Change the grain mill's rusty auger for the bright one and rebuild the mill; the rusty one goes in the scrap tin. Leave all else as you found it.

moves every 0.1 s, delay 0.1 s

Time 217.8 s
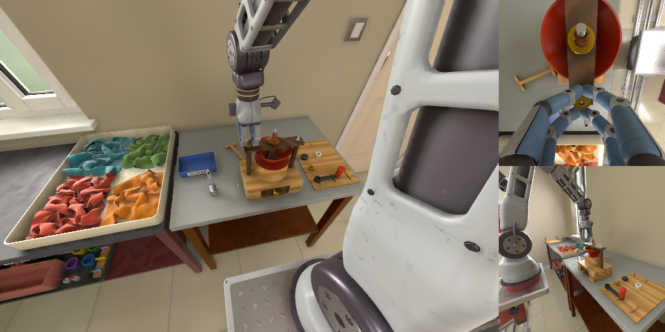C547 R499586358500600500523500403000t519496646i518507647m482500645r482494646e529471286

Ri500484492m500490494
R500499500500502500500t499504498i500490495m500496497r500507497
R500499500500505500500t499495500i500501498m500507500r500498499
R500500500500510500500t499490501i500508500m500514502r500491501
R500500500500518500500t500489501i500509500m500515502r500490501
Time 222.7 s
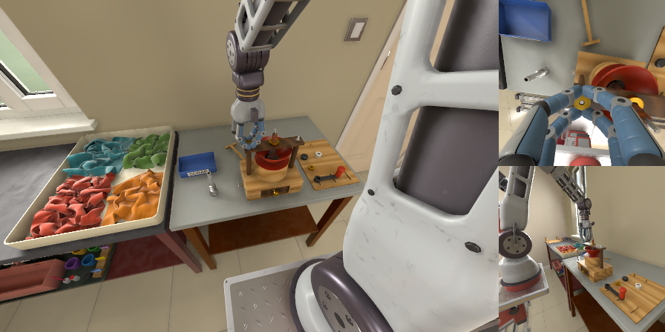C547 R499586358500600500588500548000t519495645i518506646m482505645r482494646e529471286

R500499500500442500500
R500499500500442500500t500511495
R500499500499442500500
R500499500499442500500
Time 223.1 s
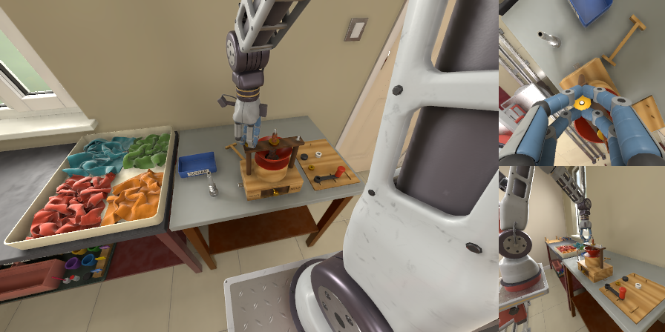C547 R499586358500600500514500599000t519496645i518507646m482505645r482494646e529471286

R500499500500442500500
R500499500500442500500
R500499500500442500500
R500499500499442500500
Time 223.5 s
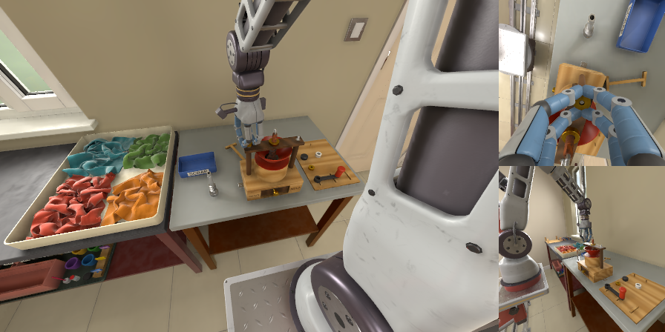C547 R499586358500600500444500583000t519498644i518503645m482503644r482496645e529471286

R500500500499442500500i500484492m500486493
R500500500500442500500
R500500500500442500500
R500500500500442500500
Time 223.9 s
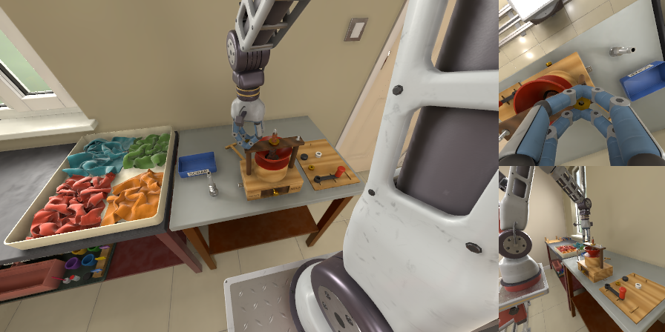C547 R499586358500600500401500514000t520498645i518503645m482502644r482496645e529471286

R500500500499442500500
R500499499500442500500
R500500500500442500500
R500500500500443500500
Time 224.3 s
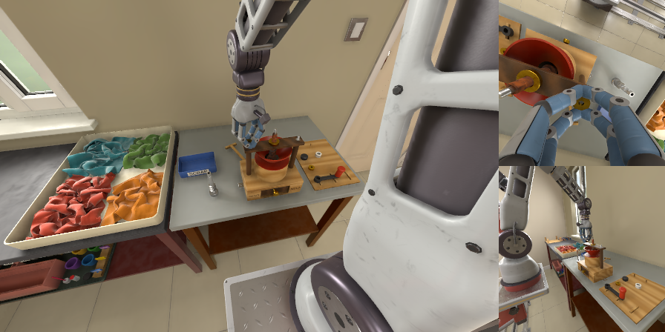C547 R499586358500600500423500436000t520498645i518503645m482502644r482496645e529471286

R500500501500450500500
R500499500500460500500i500483491r500516492
R500500500500477500500
R500500500500491500500
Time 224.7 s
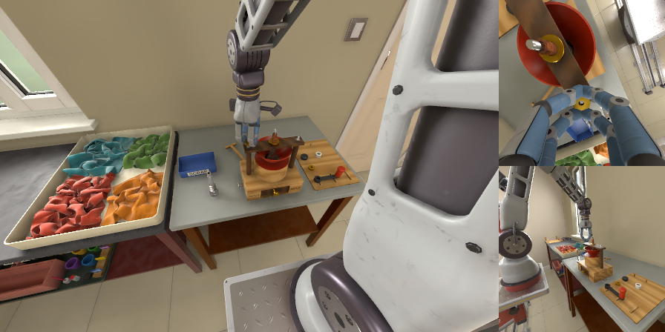C547 R499586358500600500480500402000t520497645i518503645m482502644r482496645e529471286

Rt499510495
Rt499508496i500486493m500488494r500513493
R500499500t499506498i500489495m500491496r500511495
R500494500t499506497
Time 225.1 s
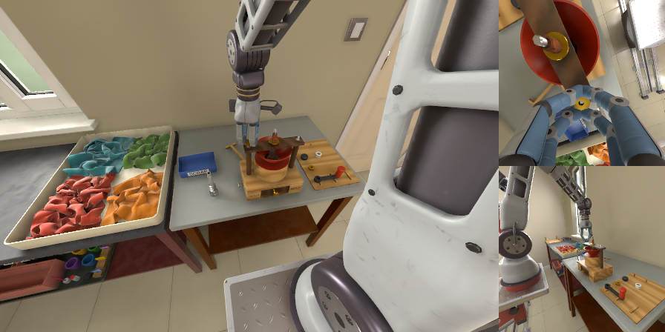C547 R499586358500600500481500402000t520497645i518503645m482502644r482496645e529471286

R500488500500501500500
R501478500500503500500i500488494
R504470501500506500500
R512464504500511500500
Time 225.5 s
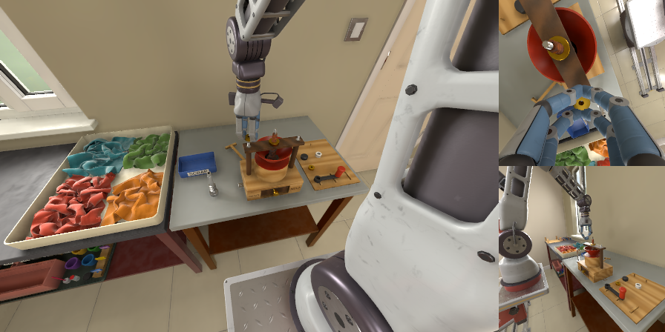C547 R499579358500600500478500402000t520497645i518503645m482502644r482496645e530470283

R520466506500515500500t499507497m500489495r500512494
R531475509500517500500t499509496i500486493m500487494r500514493
R541488512499518500500t499510495i500484491m500486492r500516491
R549501514499518500500t499511495i500483491m500485492r500517491
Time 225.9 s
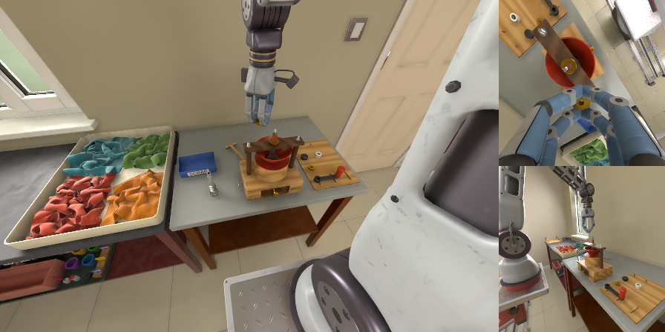C547 R512567362499600500455500411000t520497645i518503646m482502645r482496645e536468278

R551511514500517499500t499511494i500482490
R551518513500515499500
R550522513500513499500m500485492
R549525513500512499500
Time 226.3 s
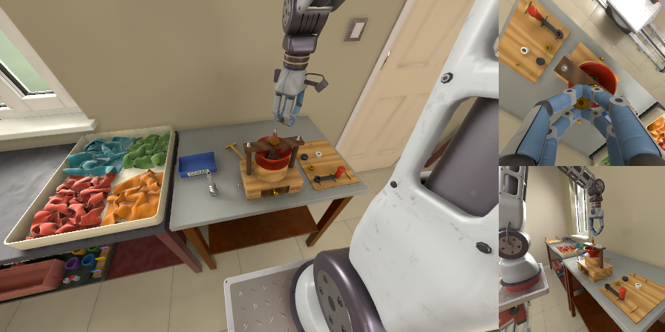C547 R530572367499600499438499422000t520497645i518503646m482502645r482496646e539469281

R547526513501512499500
R546528513501512500500
R546530512500512500500
R545532512500512499500
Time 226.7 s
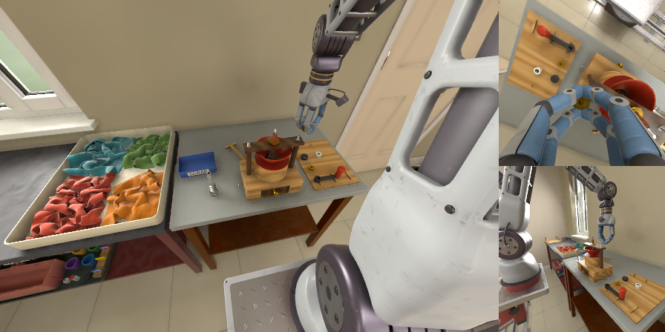C547 R550583372499600500425499434000t520497645i518503646m482502645r482496646e544472290

R543533511500512499500
R541535511500513499500
R540537511500513499500
R537540510501513499500
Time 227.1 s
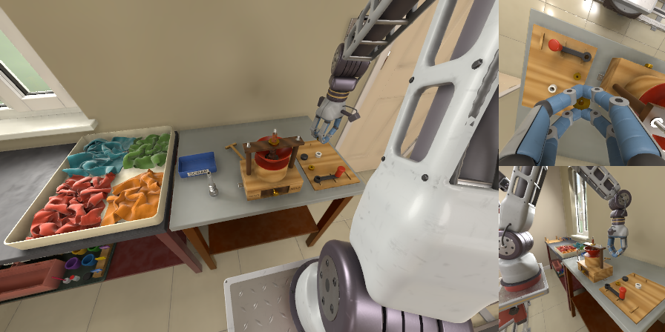C547 R570600377500600499413499450000t520498645i518503646m482502645r482496646e554479306

R534543509501513500500
R530546508501513500500
R526548507500513500500
R519548505500512499500
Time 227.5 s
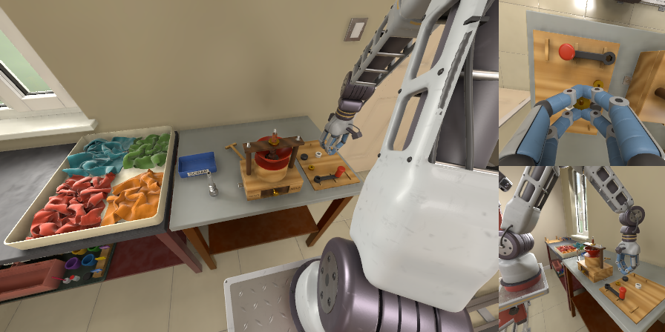C547 R582616381499600500406499466000t520498645i518503646m482502645r482496646e561486315

R513545504500511499500
R506536502501508499500
R503528500501505500500
R501518499
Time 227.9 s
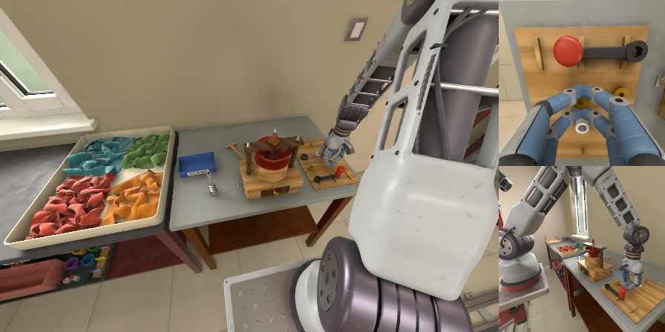C547 R587635382500600500402500480000t520498645i518503646m482502645r482496646e568498328

R500513500500501500500
hold
R500502500
hold
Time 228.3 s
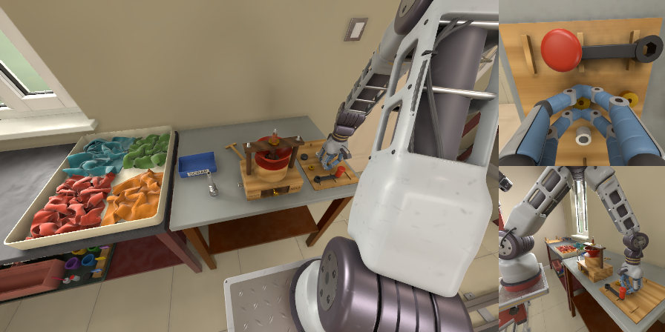C547 R587638382500600500402500480000t520498645i518503646m482502645r482496646e568500329

hold
R500500500t499509495i500485492m500487493r500515492
R500501500t499500499i500496497m500498498r500504497
Rt499489501i500509500m500511501r500492500
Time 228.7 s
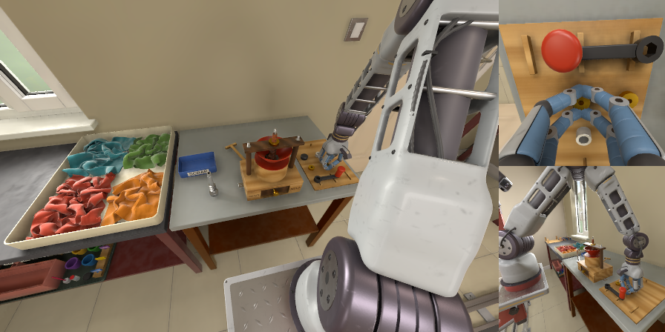C547 R587638382500600500402500480000t520498645i518503646m482502645r482496646e568500329

Rt499486501i500514501m500515502r500487501
Rt498485502i500515502m500516503r500486502
Rt499491501i500511501m500512502r500490501
Rt499494501i500506501m500505501
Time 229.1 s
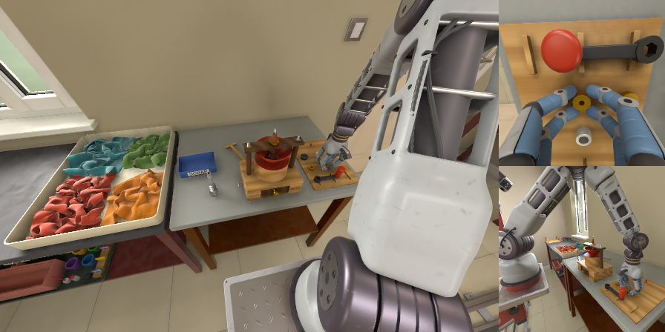C547 R587638382500600500402500480017t518483646i518516646m482516646r482485646e568500330

Rt500499500
R500500500i500499500m500499500r500500499
R500497500t500495500i500504500m500505500r500496500
R500492500t500485501i500515501m500516501r500485501
R499485500500502500500t500479500i500522500m500523500r500478501
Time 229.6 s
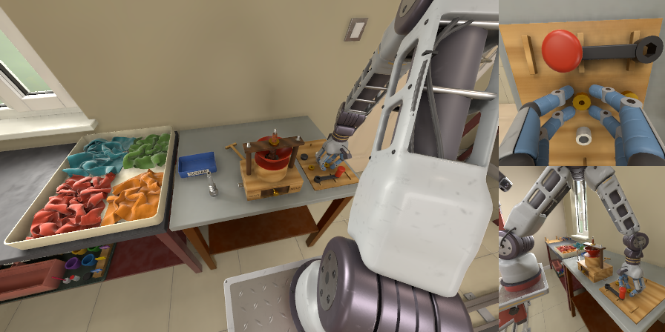C547 R587638382500600500402500480027t518478647i518520647m482520647r482479646e568499329

R499477500500506500500t500483500i500519500m500519500r500481500
R498468500500510500500
R496461499500514500500
R492456498500518500500
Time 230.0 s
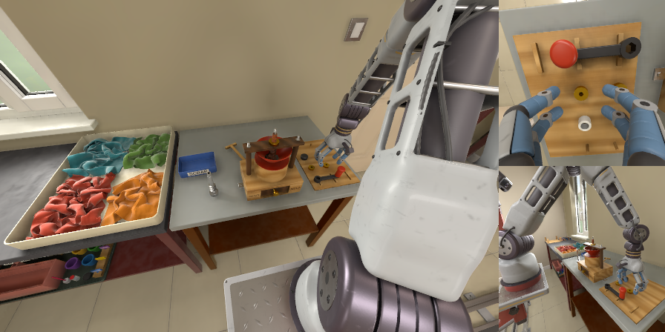C547 R587627382500600500400500491066t518458647i518541647m482541647r482459647e565492322

R488453497500522500500
R483452495500524500500
R478453494499525500500
R472457492499526500500
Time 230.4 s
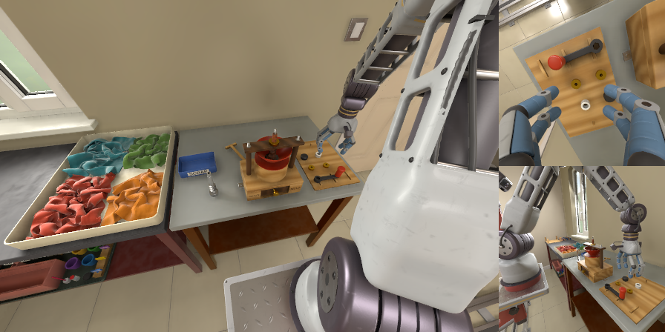C547 R582610380500600501402500518068t518458647i518542647m482541647r482458647e560484313

R467460491500526500500
R463464489500526500500
R460468488500526500500
R457473488500526501500
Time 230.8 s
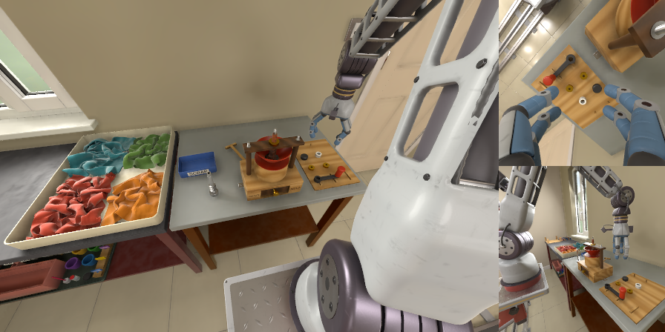C547 R569592376500600501415500553068t518458647i518542647m482541647r482458647e552476301

R455477487500525501500
R453481486500524501500
R451483485500523500500
R451487485499523500500
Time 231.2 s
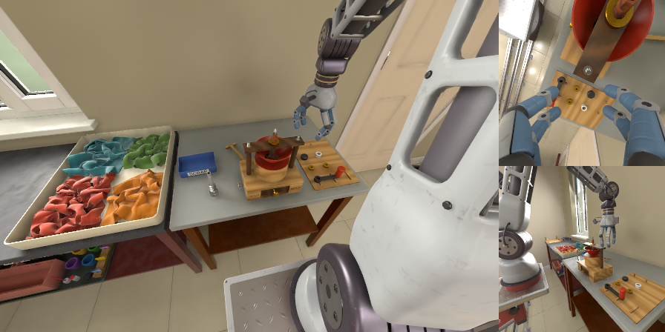C547 R550582371500600501440500580068t518458647i518542647m482541647r482458647e544471290

R453489487500521501500
R458492488500518501500
R464494489500515501500
R472497492499512501500
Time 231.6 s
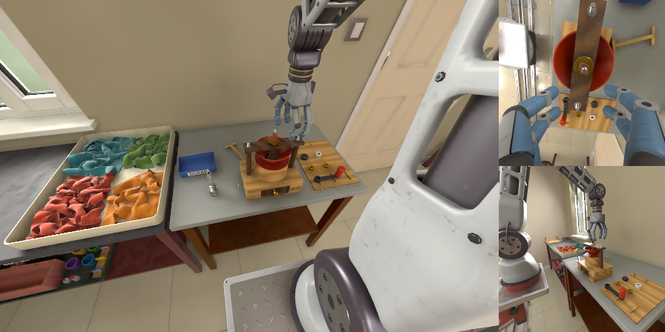C547 R530577365501600501466500594068t518458647i518542647m482541647r482458647e539469283

R480498494500508500500
R488499497500505500500
R494499498
R498500500500501501500
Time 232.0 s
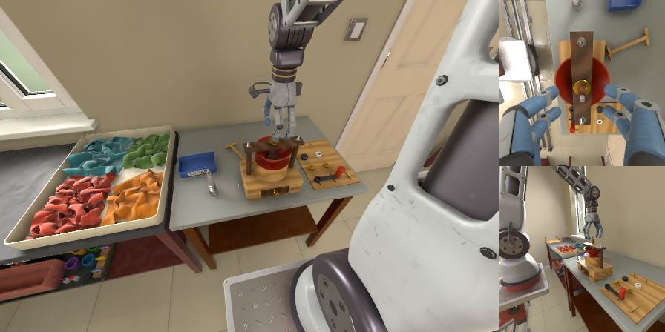C547 R521576362501600500479500598068t518458647i518542647m482541647r482458647e537469281

R499500500
hold
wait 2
R500503500t500503500i500497500m500497500r500504500
R500508500t500505500i500495500m500495500r500505500
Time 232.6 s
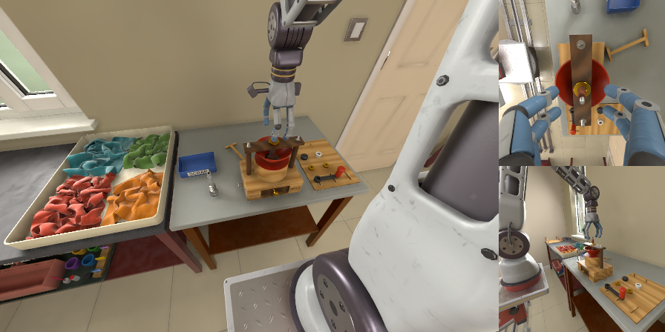C547 R520576362500600500479500598068t518458647i518542647m482541647r482458647e537469281

R500517500r500505500
R500523500t500505500i500495500m500495500r500505500
R500527500t500505500i500495500m500495500r500505500
R500525500t500505500i500495500m500495500r500505500
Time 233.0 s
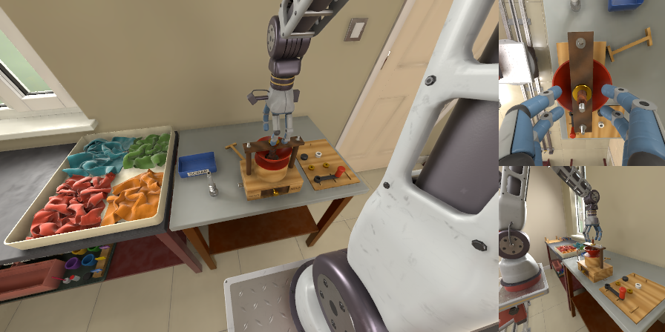C547 R520582362500600500479500598058t518463647i518537647m482537647r482463647e536470284

R500519499t500506500i500495500m500495500r500505500
R500512500t500506500i500494500m500495500r500505500
R500505500t500506500i500494500m500494500r500505500
R500502500t500506500i500494500m500494500r500505500
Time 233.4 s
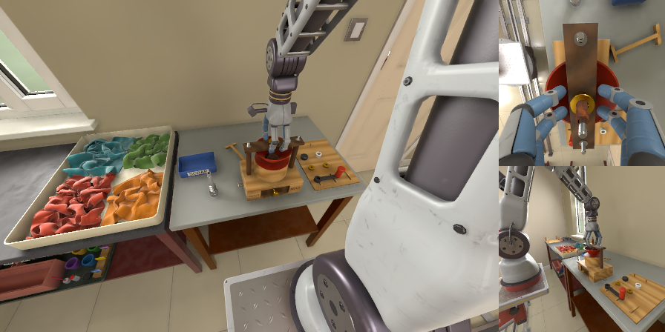C547 R520591363500600500479500598045t518470647i518531647m482531647r482469647e535471289

Rt500506500i500494500m500494500r500505500
Rt500501499i500499499m500500499r500505500
Rt500506498i500492498m500492498r500507499
Rt500515495i500479493m500479493r500519494
Rt500524491i500467487m500467487r500529488
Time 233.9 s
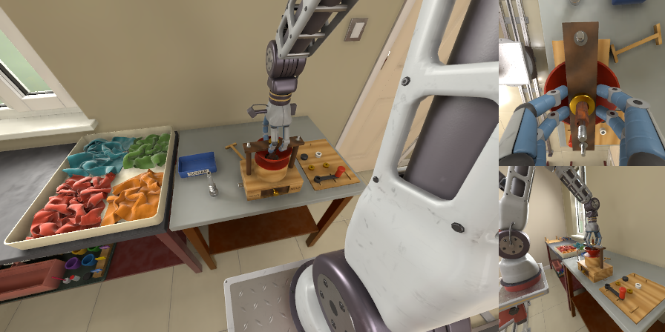C547 R520591363500600500479500598038t518474647i518528647m482528647r482474647e535471289

Rt500525490i500465485m500466485r500532486
Ri500466486m500466486
hold
R500499500
R500498500
R500495500
R500492500
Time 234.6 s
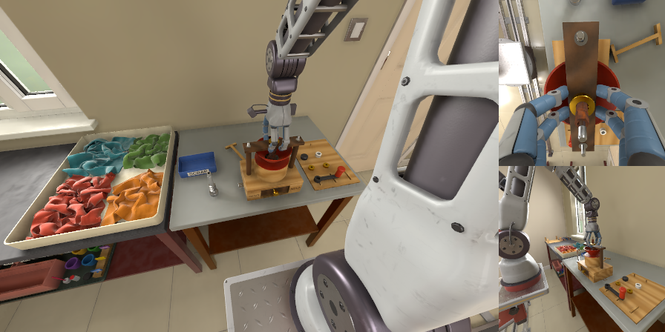C547 R520591363500600500479500598036t518475646i518527646m482526646r482475646e535471289

R500487500
R500482500
R500479500
R500478500
